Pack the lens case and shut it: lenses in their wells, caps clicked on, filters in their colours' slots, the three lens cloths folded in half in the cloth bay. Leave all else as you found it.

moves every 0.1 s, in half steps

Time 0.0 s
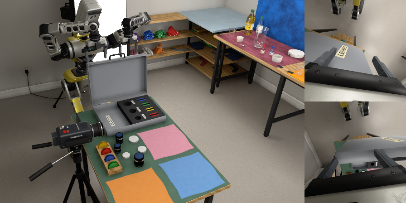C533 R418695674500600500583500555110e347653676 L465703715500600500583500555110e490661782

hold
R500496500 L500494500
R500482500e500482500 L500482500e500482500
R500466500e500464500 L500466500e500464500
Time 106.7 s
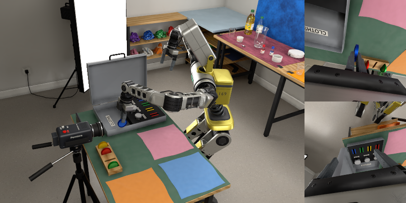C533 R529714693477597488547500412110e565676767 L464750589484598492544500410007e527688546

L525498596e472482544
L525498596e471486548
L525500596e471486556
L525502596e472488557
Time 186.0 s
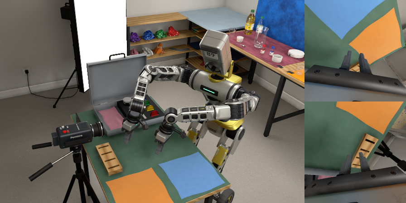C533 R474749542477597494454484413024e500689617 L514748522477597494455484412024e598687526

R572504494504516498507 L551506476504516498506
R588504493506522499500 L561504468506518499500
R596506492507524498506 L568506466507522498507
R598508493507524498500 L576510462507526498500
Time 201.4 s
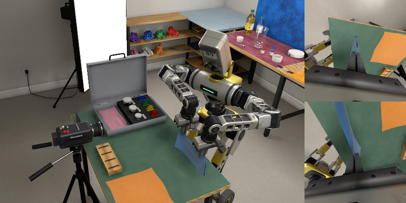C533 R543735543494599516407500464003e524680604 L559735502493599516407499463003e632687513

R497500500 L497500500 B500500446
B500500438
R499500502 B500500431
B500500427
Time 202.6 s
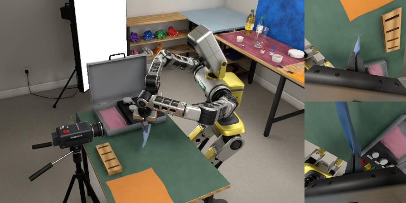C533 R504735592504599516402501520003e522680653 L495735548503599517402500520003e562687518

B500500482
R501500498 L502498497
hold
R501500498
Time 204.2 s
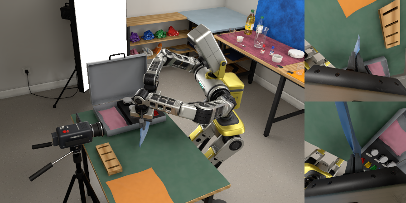C533 R503735595504599516403500523003e523680655 L493735551503599517403499523003e559687519

hold
hold
R499500502 L499500502
R487500510500496503500 L496500509499496502500
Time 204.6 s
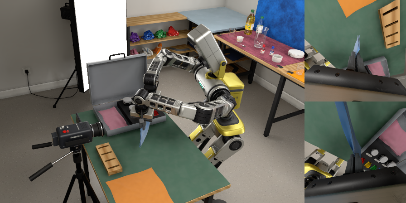C533 R503735595504599516403500523003e523680655 L493735552503599517403499523003e559687519

R474500521499490504500 L493500520499490504500
R459500534500482507500 L488500533500484507500
R445500546498478509500 L483500542500480507500
R439500552497476510500 L480500547498480509500
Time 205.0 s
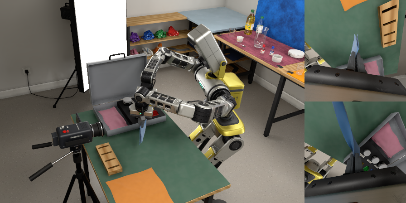C533 R495735602497599516401496512003e520679662 L490735558498599516401495512003e558686520

R438502553499474512500 L478500549498478509500
R439500552499474512500 L481500548498476509500
R437500550499474512500 L481500548500478510500
R436500552499474512500 L480500547499478512500
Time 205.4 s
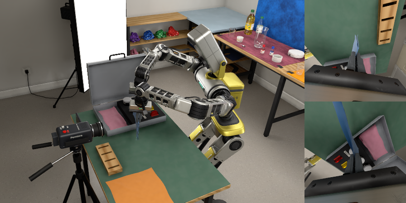C533 R481735613486598513401487492003e517679673 L486735569488598514401488496003e554684524

R438500553499476512500 L480502547497476510500
R438502553499476512500 L475502554497474510500
R434502551499478512500 L468502559499472512500
R434504548499480512500 L460502557498474513500
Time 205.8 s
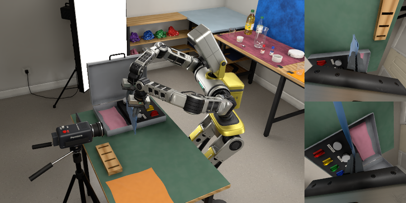C533 R468735624476597508406479474003e516680683 L480735581478597509405480477003e549681531

R432504544498484513500 L452504554496478515500e468484556
R429506542498488513500 L444506551496484515500
R428506539498490513500 L438506546496488515500
R428508533498492513500 L437510540496492515500
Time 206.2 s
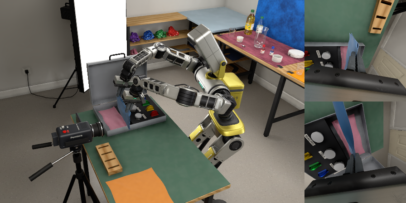C533 R452736634467594503411470465003e514684689 L468736592467594503411470465003e542679544

R426508532496494515500 L437508538496494515500
R426508532495494514500 L436508535496494512500
R428508533495494514500 L436508535496494512500
R429508532495496514500 L436508535496496512500
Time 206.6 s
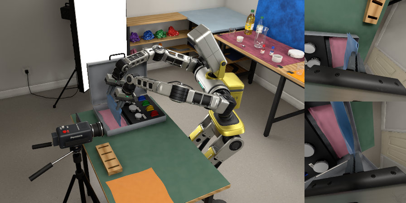C533 R436738641458591499416461462003e513689690 L454738600458591498416460462003e535683557

R433506530496496512500 L443508532496496512500
R448506523497496510500 L455506526497496510500
R464504515 L470502517498498509500
R481500508499498504500 L484500508
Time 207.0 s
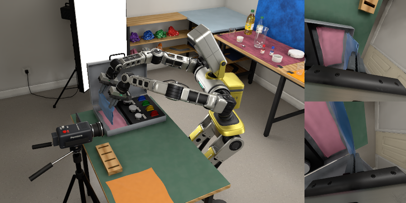C533 R424739646452587496420454461003e511694688 L444739606452587496420454461003e531688569

L493500502
R499500502
hold
hold
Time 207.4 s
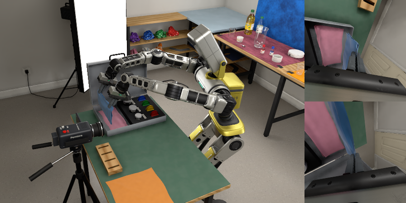C533 R424739646451587495421453461003e511694688 L443739606451587496420453462003e531688569

hold
hold
hold
hold
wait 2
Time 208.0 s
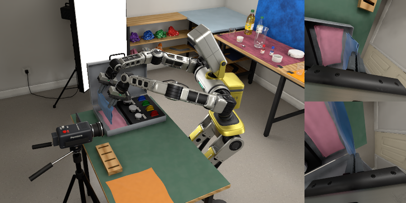C533 R424739646451587495421453461003e511694688 L443739606451587496421453462003e531688569

R495510496499500502500 L495510496499498502500
R491520496499500504500 L490520493498498503500
R488528493498500506500 L488528493496500505500
R488530493498500506500 L488530493498500506500
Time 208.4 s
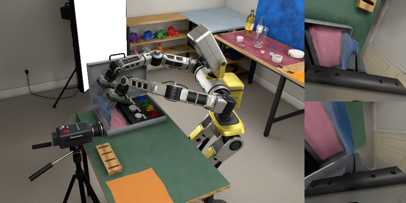C533 R422744645448586494422450462003e511696688 L441744605448585494422450462003e530690570

R486532495498500506500 L489532494498500506500
R489530494498500506500 L489532494
R492532497 L492532497499500502500
R497534500 L497532498
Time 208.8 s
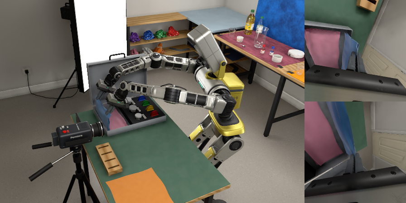C533 R420751644446584493424448462003e510700687 L439751604446584493423448462003e529694570

R503534502500500497500 L504534501501500498500
R509534504502500494500 L509534504502500497500
R515530506503500492500 L515530506503500492500
R520530510506500489500e500500500 L520530507504500488500
